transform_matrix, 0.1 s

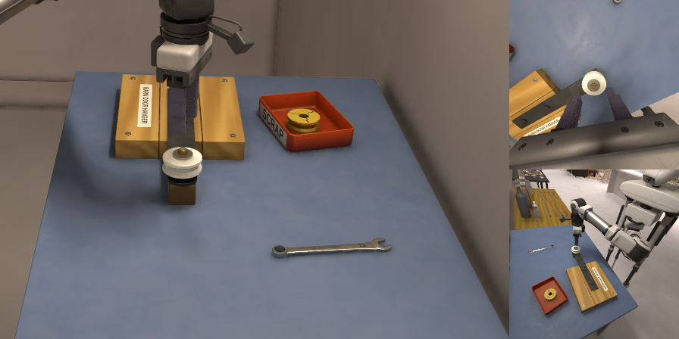R 606 -191 137, 0 -1 -100, -63 -78 0, 47. Base. Camera 190 -1199 679, 41 77 -50, 90 -44 7
matrix: 0.776 -0.630 0.002 0.606 -0.630 -0.776 -0.006 -0.191 0.005 0.003 -1.000 0.137; gripper: 0.047
base: 0.000 0.000 0.000

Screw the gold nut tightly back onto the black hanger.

matrix: 0.777 -0.629 0.002 0.605 -0.629 -0.777 -0.004 -0.191 0.004 0.002 -1.000 0.183; gripper: 0.070
